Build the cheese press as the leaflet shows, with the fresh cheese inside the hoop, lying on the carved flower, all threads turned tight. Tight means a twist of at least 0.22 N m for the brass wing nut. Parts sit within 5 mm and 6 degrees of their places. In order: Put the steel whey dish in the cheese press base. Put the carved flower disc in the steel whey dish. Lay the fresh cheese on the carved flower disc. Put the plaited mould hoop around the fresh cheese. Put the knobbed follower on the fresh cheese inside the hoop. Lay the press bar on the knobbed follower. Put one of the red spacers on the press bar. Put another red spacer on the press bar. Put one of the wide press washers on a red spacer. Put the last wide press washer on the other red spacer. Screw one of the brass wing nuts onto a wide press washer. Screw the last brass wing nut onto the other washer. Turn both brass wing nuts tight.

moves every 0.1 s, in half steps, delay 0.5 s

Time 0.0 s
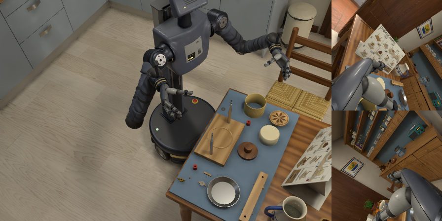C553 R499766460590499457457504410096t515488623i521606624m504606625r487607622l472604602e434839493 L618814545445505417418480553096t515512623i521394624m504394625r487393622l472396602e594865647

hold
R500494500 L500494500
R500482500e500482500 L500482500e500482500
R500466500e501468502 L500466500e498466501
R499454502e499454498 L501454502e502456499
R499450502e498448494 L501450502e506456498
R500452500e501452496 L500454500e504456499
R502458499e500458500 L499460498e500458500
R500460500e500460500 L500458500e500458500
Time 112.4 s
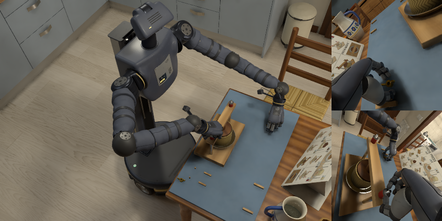C553 R530831460502600500591498542009t517530606i518564607m506544568r490541560l479540555e442760409 L613878502500600500528500596032t515477624i524430625m506430625r490460566l479461560e565823577

Rt500496502i500504500 Lt500497500i500504500m500505500
Rt500497500m500500503r500500502l500500502 Lt500497500i500504500m500505500
Rt500498500m500499505l500499503 Lt500496500i500504500m500505500
Rm500499505r500500502 Li500504500m500505500
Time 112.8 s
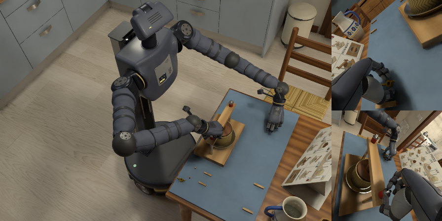C553 R530831460502600500591498542010t517530606i518565608m506544568r490541560l479540555e442760409 L613878502500600500528500596024t515473624i524433625m506434625r490460566l479461560e565823577

Rr500500502l500499502 Lt499496500i500505500m500505500
Rm500500502r500500502l500500502 Lt499501500i500505500m500500499
Rr500500502 Li500505500m500499499
Lt500496499i500501500m500503499
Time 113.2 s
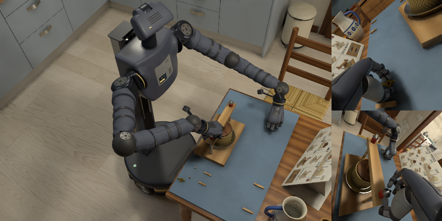C553 R530831460502600500591498542015t517526606i518568608m506544569r490541562l479540556e442760409 L613878502500600500528500596016t516470624i524438625m506440625r490460566l479461560e565823577

Rr500499501 Lt501488497i499502498m500506498r500500498l500500498
Rr500499501 Lr500500497l501500497
Lt502488497i499504498m499506498
Lr500500497l501499497
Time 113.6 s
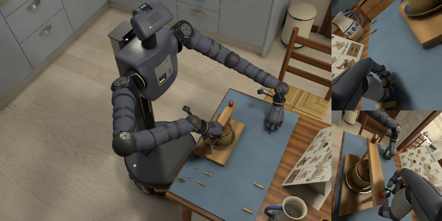C553 R530831460502600500591498542016t517525606i518569608m506543574r490541565l478539559e442760409 L613877502500600500528500596013t515470625i524443626m506441625r490460566l479461560e565823577

Lt501489497r500500497
Lr500500497l500500498
Lm500506497r500500497l500500498
R500496500 L500498500
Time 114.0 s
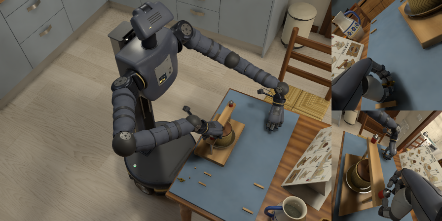C553 R530831460502600500591498542016t517525606i518569608m506543574r490540566l478539559e442760409 L613878502500600500528500596010t515468624i524443625m507443625r490460563l479461557e565823577

R500484500 L500488500r500499497l500499498
R500470500 L500476500
R499466502e495482504 L500474500
R498470501e493478504 L500478500t500489497r499499499l500499499
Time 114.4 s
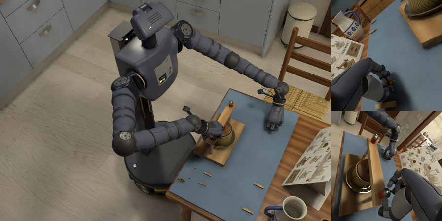C553 R530831460502600500591498542016t517525606i518569608m506543574r490540566l478539559e442760409 L613877502500600500528500596009t516467624i524443625m506443625r490460560l479460554e565823577

R500482500e499492502 L500486500
hold
Lm500507497r500499499
hold
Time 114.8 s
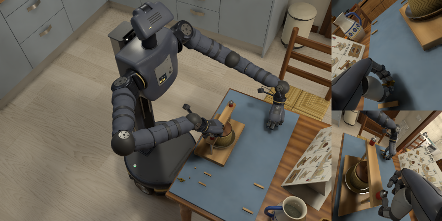C553 R530827460502600500591498542016t517525606i518569608m506543574r490540566l478539559e441759410 L613874502500600500528500596009t516467624i524443625m506443625r491459557l479459552e566823578

hold
Rt501498504i499504506m500500504
Rt501488514i500515515m499502521
Rt500476517i503528516m498523542
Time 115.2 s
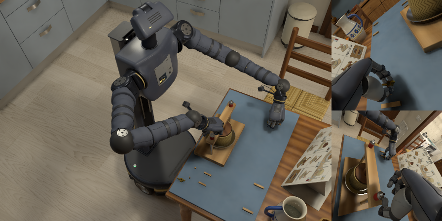C553 R530823460502600500591498542016t517525606i518569608m506543574r490540566l478539559e441756410 L613872502500600500528500596009t515467624i524443625m506443625r490458557l478459552e566822578

Rt498470511i506529508m500555543
Rt500475503i505516502m501553526
Rt498486499i504505500m502537507
Ri502503499m501516500
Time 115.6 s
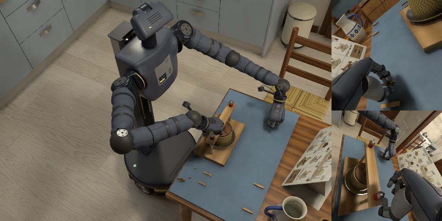C553 R530823460502600500591498542022t518521613i517575616m506543582r490540566l478539559e441756410 L613872502500600500528500596010t515467624i524443625m507443625r490458556l478459551e566822578

hold
R499500498t499504501i500495500m500495499 L498496501
R502500487500498500500t500512501i500485501m500488500 L490474503
R506500471500496500500t500513501i500485501m500488500 L478450504500502500500
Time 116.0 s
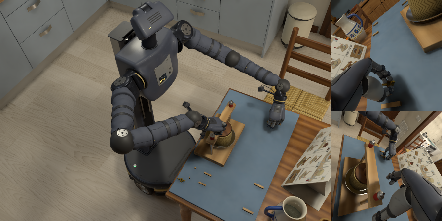C553 R530823460502600500591498542094t517490624i522603625m506596626r490540566l478539559e441756410 L613872502500600500528500596010t515467624i524443625m507443625r490458556l478459551e566822578

R508512456500492500500t500512500i500487500m500487500 L457434504
R507528446498488501500t500512500i500488500m500488500 L439424504500504500500r500499500
R501540439498486501500t500513500i500488500m500488500 L433420506t500488496m499508496
R494544437500486500500t500512500i500488500m500488500 L433418507501504502500t501486496i499505499m499509496
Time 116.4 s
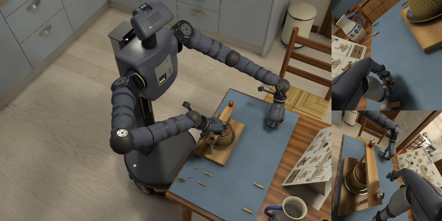C553 R531824459502600500590498543090t515493624i524597625m506599625r490540566l478539559e440757410 L612870502500600500528500596010t515467624i524443625m507443625r490458556l478459551e566822580

R483546443501484502500t500511500i500495500m500488500 L433416507501504502500t501484495i498506498
R470548448499482502500t500510500i500495500m500495500e478530496 L435414507501504502500t501485495
R462548455498482501500t500503500i500496500m500496500e472526498 L433416507m499510495
R455548461498480501500t500503500i500497500e468528499 L432418510499504502500e512478511
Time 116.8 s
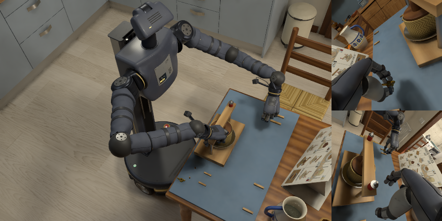C553 R532829447502600499587499550056t515510624i524580625m506583625r490540566l478539559e438763408 L600853503501600500530500595009t515467624i524443625m507443625r490457556l478459551e566822588

R448548467499478502500t500503499m500497499l501500500e466528500 L426422510
R446546472501478502500t500502500m500499500e469526501 L421428509501502502500
R444546479500478500500t500504500i500498500m500498500e467522502 L417438508501504502500
R440546482500476500500t500499500i500499500m500501500 L419450508
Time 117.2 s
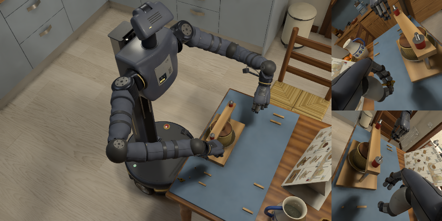C553 R526839436501600499579500561036t515522625i524572625m506573625r490540566l478539559e433770408 L586835505501600500532500595009t516467624i523443625m506443625r490457556l478459551e568819593

R438546487501474502500t500499500i500501500m500501500 L435472507
R439546493501474502500i500501500m500501500 L457494504
R443544496500474500500 L480504502t499488496i499505498m500508496
R445542498500474500500 L494502502t499490497i500504499m500507497l500500499
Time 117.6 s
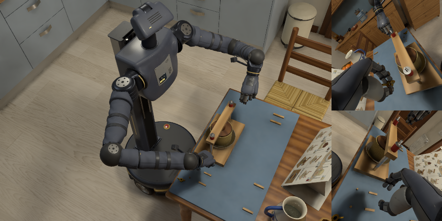C553 R514850429500600499568500573031t515524624i524570625m506570625r490540566l479539559e425776408 L568819507501600499535500594009t516467624i523443625m506444625r490457556l478459551e570815593

R449538498500476500500
R458536500501478502500
R473532500501486502500
R485528500 L502500499
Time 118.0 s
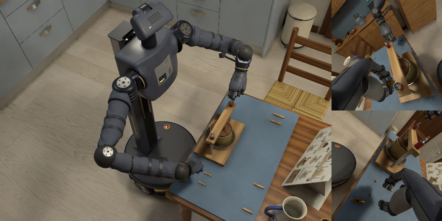C553 R500860427500600500552500585032t515523624i524570625m506571625r490540566l479539559e419780409 L558816508500600500535500594009t515467624i523443625m506444625r490457556l478459551e570815593

R494516502
hold
hold
R501516502500498500500e508498498 L500514500498500501500
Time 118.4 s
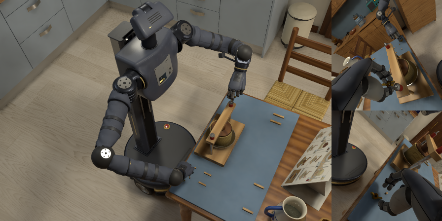C553 R492868427500600500539500592032t515523624i524570625m506571625r490540566l479539559e417782409 L558816508500600500535500594009t515467624i524443625m506443625r490457556l478459551e570815593

R503530503 L500526500494500502500
R504532501 L500524500
R500526500 L500518500
R498514501499500498500 L498514501
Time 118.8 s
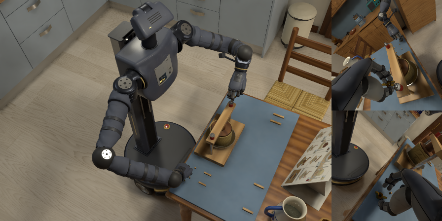C553 R490870427499600500538500592032t515523624i524570625m506571625r490540566l479539559e417783409 L558816508500600500535500594009t515467624i524443625m506443625r490457556l478459550e570815593

L498512501
R500500500 L500514500
L500514500t500490497m499508496
L500508500
